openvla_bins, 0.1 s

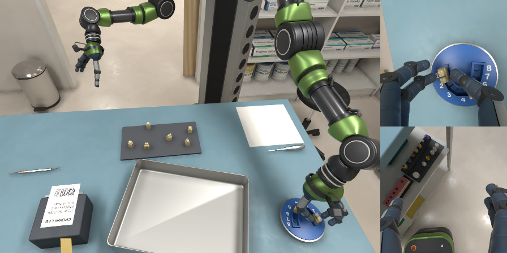R -448 -222 1064, -36 84 41, -71 -53 46, 126, tips 0 -75 146, 12 74 147, -12 74 147. L 351 249 663, 18 83 52, -97 7 22, 26, tips 0 19 145, 12 -30 146, -12 -18 147. Base. Camera 703, 3 -66 -75

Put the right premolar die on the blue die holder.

128 128 128 128 128 128 255 128 128 128 128 128 128 128 128 128 126 122 123 128 127 131 54 128 128 128 128 128 128 128 128 128 128 128 128
